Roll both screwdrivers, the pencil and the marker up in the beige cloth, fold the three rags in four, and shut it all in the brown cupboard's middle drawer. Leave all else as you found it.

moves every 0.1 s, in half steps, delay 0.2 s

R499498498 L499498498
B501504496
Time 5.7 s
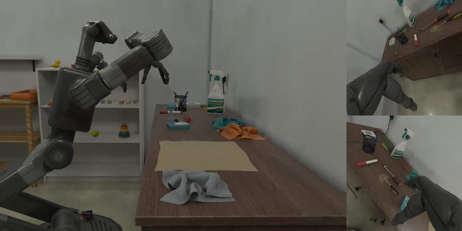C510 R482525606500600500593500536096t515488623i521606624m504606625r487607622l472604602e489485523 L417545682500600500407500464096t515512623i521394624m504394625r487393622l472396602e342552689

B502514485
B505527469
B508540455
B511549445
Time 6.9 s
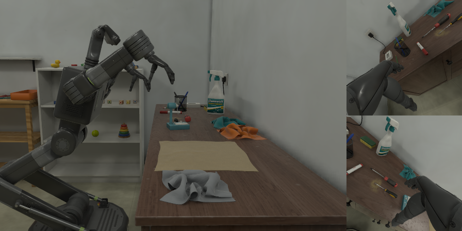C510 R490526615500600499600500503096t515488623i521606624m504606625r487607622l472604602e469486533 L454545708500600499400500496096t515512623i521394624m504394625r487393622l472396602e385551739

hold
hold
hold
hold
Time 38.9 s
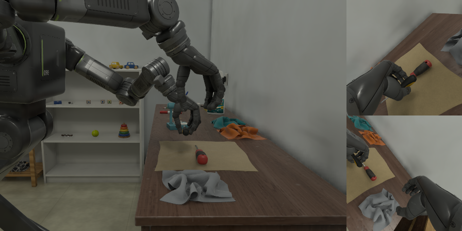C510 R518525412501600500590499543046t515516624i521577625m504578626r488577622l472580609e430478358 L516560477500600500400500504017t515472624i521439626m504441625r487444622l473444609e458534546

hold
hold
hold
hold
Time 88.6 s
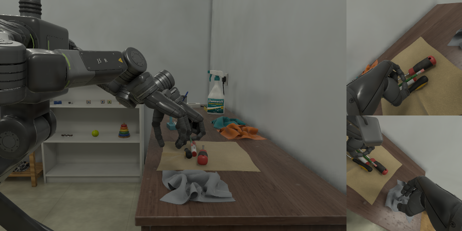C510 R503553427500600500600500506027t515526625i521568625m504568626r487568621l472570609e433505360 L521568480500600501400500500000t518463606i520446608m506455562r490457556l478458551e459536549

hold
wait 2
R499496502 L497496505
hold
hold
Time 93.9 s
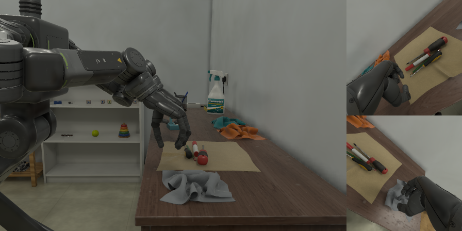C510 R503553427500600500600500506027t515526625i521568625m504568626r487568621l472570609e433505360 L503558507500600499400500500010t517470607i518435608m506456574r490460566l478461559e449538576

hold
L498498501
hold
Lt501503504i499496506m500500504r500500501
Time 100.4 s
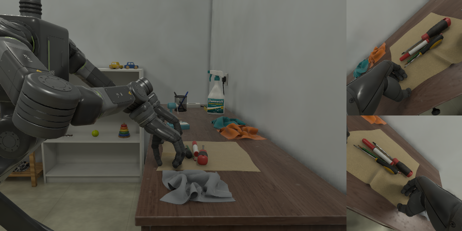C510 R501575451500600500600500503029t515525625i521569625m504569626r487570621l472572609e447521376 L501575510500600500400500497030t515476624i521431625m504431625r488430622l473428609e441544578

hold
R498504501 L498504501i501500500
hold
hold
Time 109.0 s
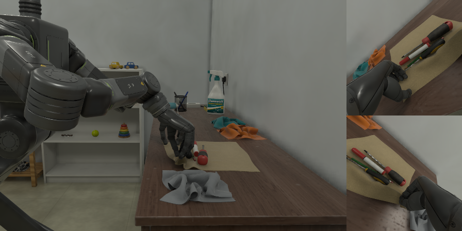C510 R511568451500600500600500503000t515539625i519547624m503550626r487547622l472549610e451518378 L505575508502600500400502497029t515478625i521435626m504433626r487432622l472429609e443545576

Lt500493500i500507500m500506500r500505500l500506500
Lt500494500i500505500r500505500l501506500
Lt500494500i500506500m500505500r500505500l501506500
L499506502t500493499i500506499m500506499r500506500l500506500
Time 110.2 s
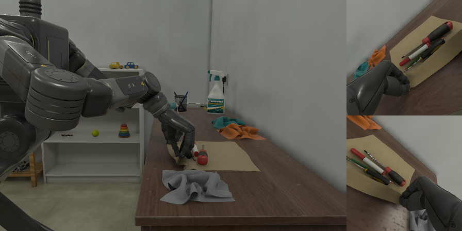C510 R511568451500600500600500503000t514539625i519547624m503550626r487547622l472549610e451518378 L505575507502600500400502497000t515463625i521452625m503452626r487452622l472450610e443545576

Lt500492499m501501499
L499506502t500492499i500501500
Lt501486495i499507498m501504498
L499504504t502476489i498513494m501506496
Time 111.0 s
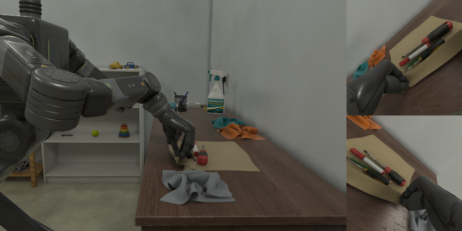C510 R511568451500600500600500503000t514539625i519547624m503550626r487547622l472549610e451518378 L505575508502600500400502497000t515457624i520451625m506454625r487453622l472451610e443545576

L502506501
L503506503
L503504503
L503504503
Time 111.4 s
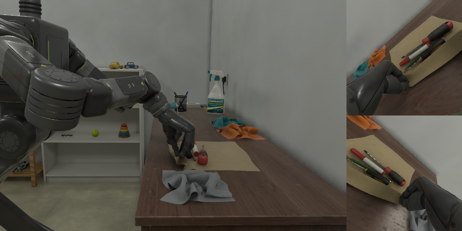C510 R511568451500600500600500503000t514539625i519547624m503550626r487547622l472549610e451518378 L505575507502600500400502497000t515457624i520451625m506454625r487453622l472451610e443545575

L505506503
hold
L503504503
L503504503
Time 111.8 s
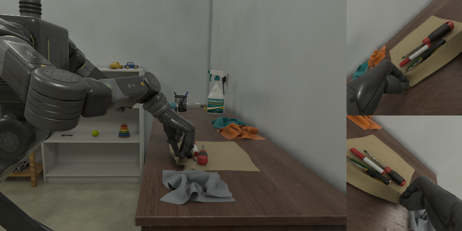C510 R511568451500600500600500503000t514539625i519547624m503550626r487547622l472549610e451518378 L506575508502600500400502497000t515458624i520451625m506454625r487453622l472451610e443545575

hold
hold
hold
L499506502
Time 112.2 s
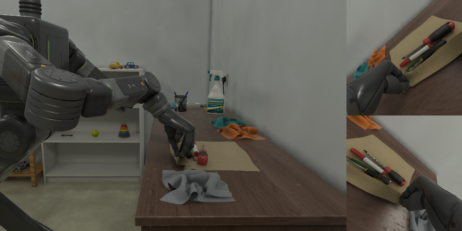C510 R511568451500600500600500503000t514539625i519547624m503550626r487547622l472549610e451519378 L507575508502600500400502497000t515458624i520451625m506454625r487453622l472451610e443544575

hold
hold
hold
hold
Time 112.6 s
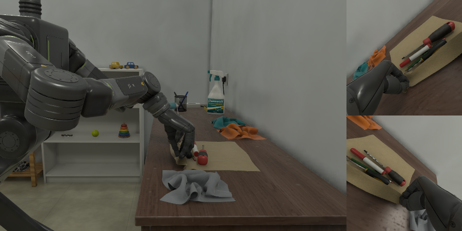C510 R511568451500600500600500503000t514539625i519547624m503550626r487547622l472549610e451518378 L507575508502600500400502497000t515457624i520451625m506454625r487453622l472451610e443544575

hold
L499504502
hold
hold
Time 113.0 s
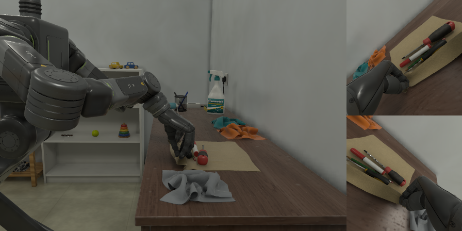C510 R511568451500600500600500503000t514539625i519547624m503550626r487547622l472549610e451519378 L507575508502600500400502497000t515457624i520451625m506454625r487453622l472451610e443544575

L501502502
L501500504
R500498500 L503494503
R500496500 L505486505501500502500
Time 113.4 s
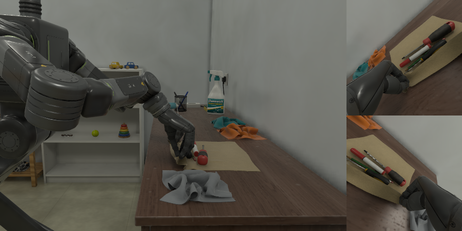C510 R511568451500600500600500503000t514539625i519547624m503550626r487547622l472549610e451519378 L507575508502600500400502497000t515457624i520451625m506454625r487453622l472451610e444544575

L507478504
R500494500499500502500 L507474504
R500494500 L507476504501500502500
R504494501 L509476502
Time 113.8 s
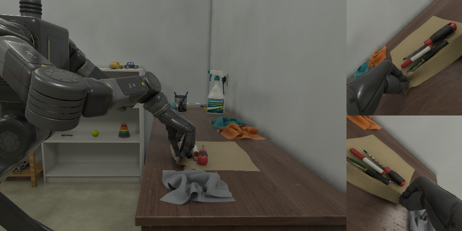C510 R511567451500600500600500503000t514539625i519547624m503550626r487547622l472549610e451518378 L508572508501600500400501497000t515457624i520450625m506454625r487453622l472451610e445543575

R506494500 L513478502
R511492501 L515480502
R515490500 L518484503
R517490501 L520486503
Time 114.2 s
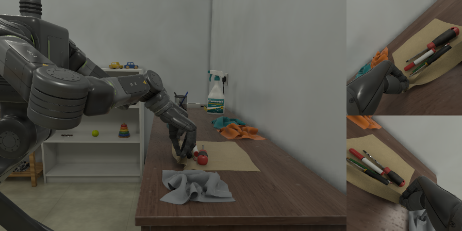C510 R513566451499600500600501503000t514539625i519547624m503550626r487547622l472549610e452518379 L511568509500600500400500497000t515457624i520450625m506454625r487453622l472451610e447541574

R517490501 L522488504
R519490501 L521488502
R519488501 L521488502
R519490501 L521488502i499517492
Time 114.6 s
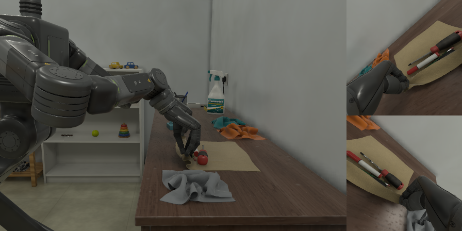C510 R516565451499600500600501503000t514539625i519547624m503550626r487547622l472549610e453517380 L515566509500600501400500497000t515457624i520450625m506454625r487453622l472451610e449539573

R519492501 L521490502
R521494502 L521494502
R523496502e511492509 L523496502t500495499i499503499m498497500r500496500l500496500
R523496502 L523496502
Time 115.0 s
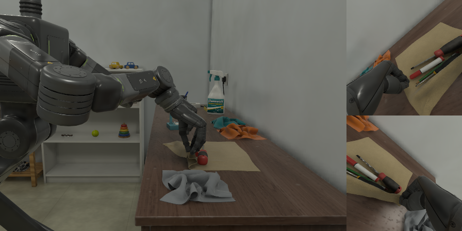C510 R520564451499600500600501503000t514539625i519547624m503550626r487547622l472549610e455517382 L519565509500600500400500497000t515456624i522450626m506454625r487453622l472451610e451538571

R523496500 L523496502t500495498
R523496502 L521496502t500497499i500504499m499499500
R521496502 L521498502i500503499
R520496503 L519496501t500499499i500502499m500499500
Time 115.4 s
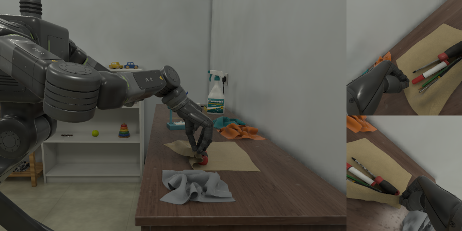C510 R525564451499600500600501503000t514539625i519547624m503550626r487547622l472549610e457515384 L525564510500600500400500497000t515457624i521448626m504451625r487449622l472447610e453536570

R513496501 L513496501t500499499i500501499
R506498500 L507496502
R502498499 L502498501
hold
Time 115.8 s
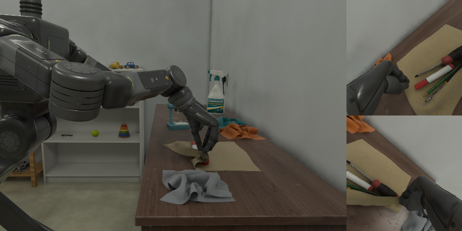C510 R528563451499600500600501503000t514539625i519547624m503550626r487547622l472549610e458515385 L528564510500600500400500497000t514459625i521451625m504450625r487449622l472447610e454536569

hold
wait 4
Li500498500
hold
hold
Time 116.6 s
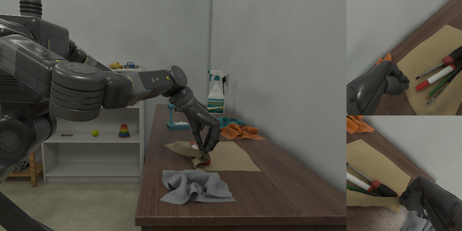C510 R529563451499600500600501503000t514539625i519547624m503550626r487547622l472549610e458515385 L528564510500600500400500497000t514459625i522451625m504450625r487449622l472447610e454536568

hold
Li501498500
hold
Lt501497498
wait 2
L494498502t500496499
L487498499498498501500t500502500i501490502m500494501r500494500l499495500
L479500498498494501500t500514501i501481502m500489501r500489500l499486501
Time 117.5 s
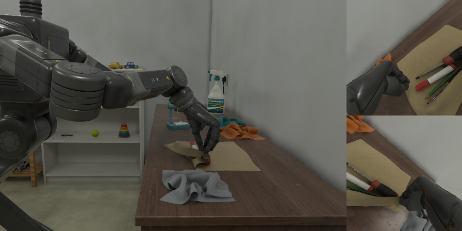C510 R529563451499600500600501503000t514539625i519547624m503550626r487547622l472549610e458515385 L528564510500600500400500497000t514460624i522451625m504450625r487449622l472447610e454536569

L470500498500490500500t501522500i501479501m500478501r500479500l499480500e495506505
L462500496499490498500t501520500i500481500m500483500l501486500
L457500496499488498500t501511500i499488499m500487500r500488500l501492499
L455502494500488500500i499494499l502494499
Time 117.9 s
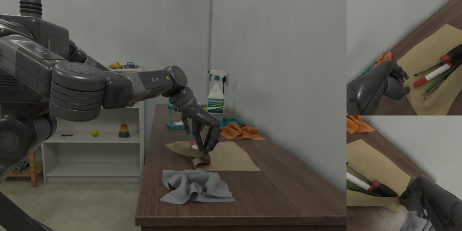C510 R529564451499600500600501503000t514539625i519547624m503550626r487547622l472549610e458516385 L523564509501600500400501491032t514478624i523431627m504431626r487430622l471429610e453537570

L455502494502486499500
L455502494500488500500
L455504494500488500500t500499500l500499500
L457506496500488500500i499501500
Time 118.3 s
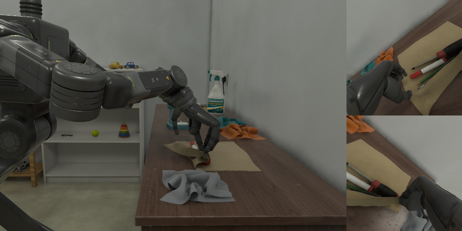C510 R529563451499600500600501503000t514539625i519547624m503550626r487547622l472549610e458516385 L513565508501600500402501482042t515482624i522425626m504426626r487426622l473423609e450540569

L459512493500488500500
L465518493501488498500
L472524496501488498500
L480526497
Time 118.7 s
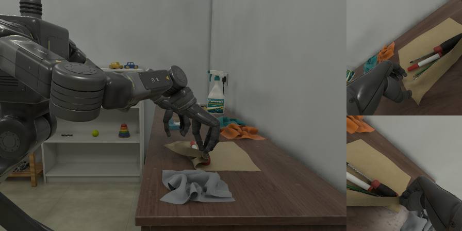C510 R529563451499600500600501503000t514539625i519547624m503550626r487547622l472549610e458516385 L506568506502600500403502474040t515481624i521426626m504426626r487426622l473423609e448544568

L487526498500496500500
L491522498
L496514501e497500503
hold
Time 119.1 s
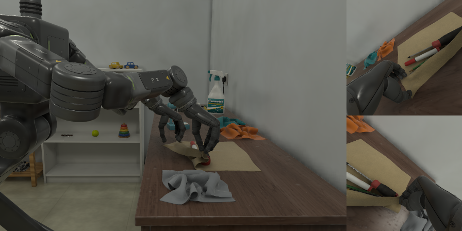C510 R529563451499600500600501503000t514539625i519547624m503550626r487547622l472549610e458516385 L504573506502600501404503471040t515481624i521426626m504426626r487426622l473423609e445547567

hold
hold
hold
L498498501
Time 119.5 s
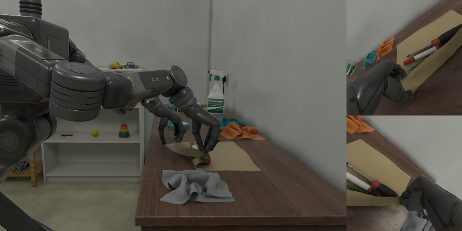C510 R529564451499600500600501503000t514539625i519547624m503550626r487547622l472549610e458516385 L504574506502600501404502471040t515481624i521426626m504426626r487426622l473423609e445546568

L498500501
L498502501
L498506501
L498506501
L498506501
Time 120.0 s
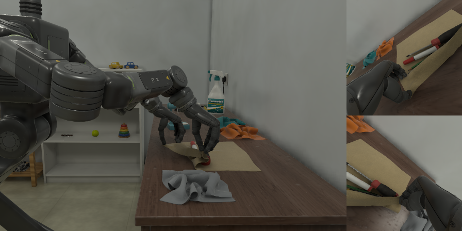C510 R529564451499600500600501503000t514539625i519547624m503550626r487547622l472549610e458516385 L504574506502600501404502471040t515481624i521426626m504426626r487426622l473423609e445547568

L499506502
L499508502
Lt501499500
hold
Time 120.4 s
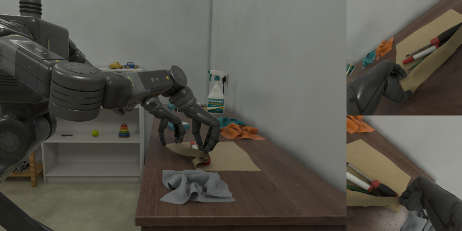C510 R529563451499600500600501503000t514539625i519547624m503550626r487547622l472549610e458516385 L504575506502600500404502471041t514481624i521426626m504426626r487426622l473423609e445547568

hold
L497506503t501495500i500506500m500505500r500505500l500505500
Lm500506500r500506500
Li500507499r500506500l500505500
Lt501495500i500507500m500506500r500506499l500505500
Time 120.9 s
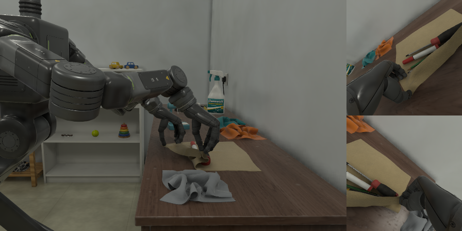C510 R529564451499600500600501503000t514539625i519547624m503550626r487547622l472549610e458516385 L504575506502600500404502471035t514480624i521430626m504430626r487429622l472427609e445547568

Li500506500m500506500r500506500l500505500
L499504502t501495500i500505500m500506500r500506500l500505500
Lt501494500i500507500m500506500r500505500l500505500
L499506502i500506500m500506500r500506500l500505500
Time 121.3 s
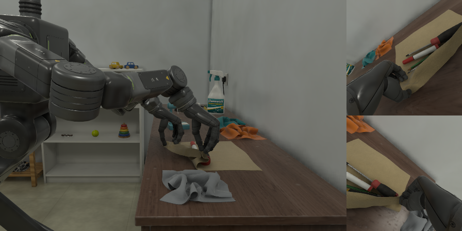C510 R529563451499600500600501503000t514539625i519547624m503550626r487547622l472549610e458516385 L504575506502600500404502471026t515478625i521437626m504436626r487437622l472432609e445547568

Lt500494500i500506500m500506500r500506500l500505500
Lt500494500i500507500m500506500r500506500l500505500
Lt500493500i500507500m500506500r500506500l500505500
Lt501493500i500508499m500506500r500506500l500505500
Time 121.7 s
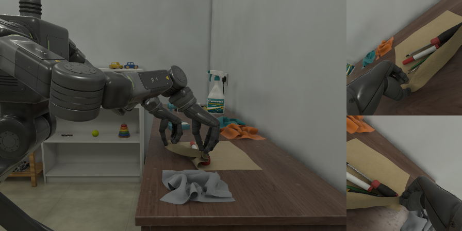C510 R529563451499600500600501503000t514539625i519547624m503550626r487547622l472549610e458516385 L504575506502600500404502471014t514473625i521444626m504443626r487444622l472439609e445547568

Lt501493499i500507498m500506499r500506500l500505500
Lt501492499m500506499r500506500l500505500
L497504503t500493499m500505499l501505500
Lt500496499i500501499m500501499l501506500
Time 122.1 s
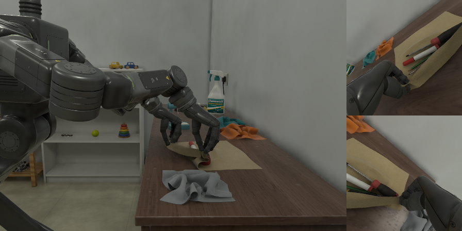C510 R529563451499600500600501503000t514539625i519547624m503550626r487547622l472549610e458516385 L504575506502600500404502471001t515467625i521451625m504450626r487452622l472446609e445547568

L499506502t501491498i499505499m500502499
Lt501486496i499507497m500503498
hold
hold
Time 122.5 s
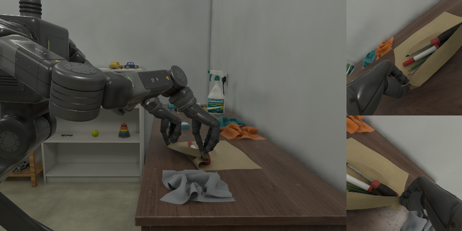C510 R529563451499600500600501503000t514539625i519547624m503550626r487547622l472549610e458516385 L504575506502600500404502471000t515466625i521451625m504451625r487453622l473451609e445547568

hold
L501506504
hold
L501506504
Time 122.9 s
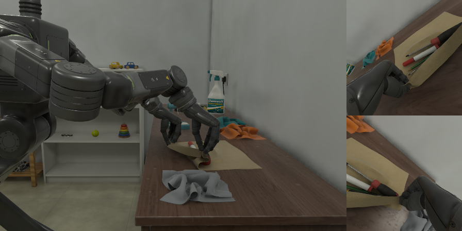C510 R529563451499600500600501503000t514539625i519547624m503550626r487547622l472549610e458516385 L504575506502600500404502471000t515466625i521451625m503451625r487453622l473451609e445547568

L501504504
hold
L501506504
L501506504
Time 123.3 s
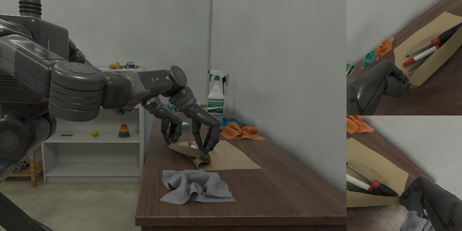C510 R529563451499600500600501503000t514539625i519547624m503550626r487547622l472549610e458516385 L505575506502600500404502471000t515466625i521451625m503451625r487453622l473451609e445547568

L501506504
L501506504
L501506504
L501506504
L503504503
hold
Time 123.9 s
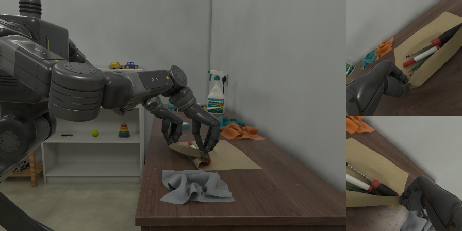C510 R529563451499600500600501503000t514539625i519547624m503550626r487547622l472549610e458516385 L505575506502600500404502471000t515466625i521451625m503451625r487453622l473451609e445547568

L501506504
L501506504
hold
L501506504
L501506504
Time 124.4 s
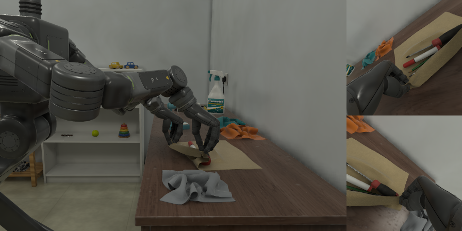C510 R529563451499600500600501503000t514539625i519547624m503550626r487547622l472549610e458516385 L506575506502600500404502471000t515466625i521451625m503451625r487453622l473451609e445547568

hold
L501504504
hold
hold
L499506502
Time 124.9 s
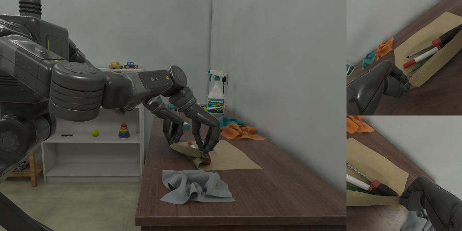C510 R529563451499600500600501503000t514539625i519547624m503550626r487547622l472549610e458516385 L506575507502600500404502471000t515466625i521451625m503451625r487453622l473451609e445546568

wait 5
L499504502
hold
L499506502
hold
hold
hold
hold
Lt502485495i499509496m501504498
Lt502478492i499513495m501506497
Lt503476491i499514494m501507497
hold
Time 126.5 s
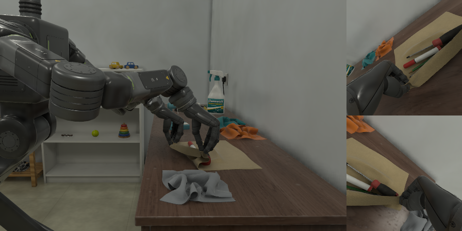C510 R529563451499600500600501503000t514539625i519547624m503550626r487547622l472549610e458516385 L506575507502600500404502471000t515465625i523451625m504451625r487453622l473451609e445547568

Lt502475491
Li499515494
Lt503475490
hold
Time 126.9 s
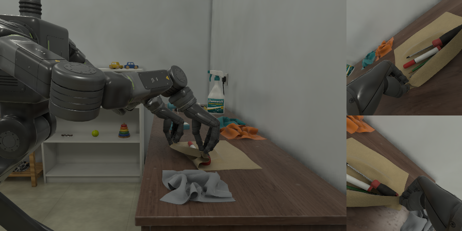C510 R529563451499600500600501503000t514539625i519547624m503550626r487547622l472549610e458516385 L506575506502600500404502471000t514465625i520451625m504451625r487453622l473451609e445547568

Lm501508496
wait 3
L499500502
L499500502500502500500
L501494502501504502500
L502488501499504502500
L504480501499506502500
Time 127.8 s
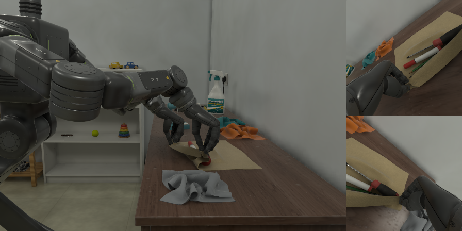C510 R529564451499600500600501503000t514539625i519547624m503550626r487547622l472549610e458516385 L507575507502600501404502472000t515466625i521452625m505451626r487453622l473451609e445546568

L506476498499506502500
L510476499501508502500
L513480501500508500500
L517484501500508500500
